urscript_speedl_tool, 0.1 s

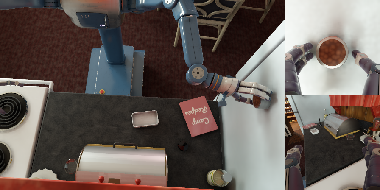R -604 988 368, 88 19 -43, -45 5 -89, 126, tips 0 -75 146, 12 74 147, -12 74 147. L 421 747 278, 92 3 -38, 0 100 8, 83, tips 0 50 145, 12 -49 147, -12 -49 147. Camera 1196, 1 93 36, 100 -1 0

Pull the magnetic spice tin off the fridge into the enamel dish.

speedl(in_tool([0.000, 0.000, 0.000, 0.00, 0.00, 0.00]), a=5) # right
rq_move(0) # right
set_thumb([0.000, 0.000, 0.000]) # right
set_index([0.000, 0.000, 0.000]) # right
set_middle([0.000, 0.000, 0.000]) # right
speedl(in_tool([0.000, 0.000, 0.000, 0.00, 0.00, 0.00]), a=5) # left
rq_move(86) # left
set_thumb([0.000, 0.000, 0.000]) # left
set_index([0.000, 0.000, 0.000]) # left
set_middle([0.000, 0.000, 0.000]) # left
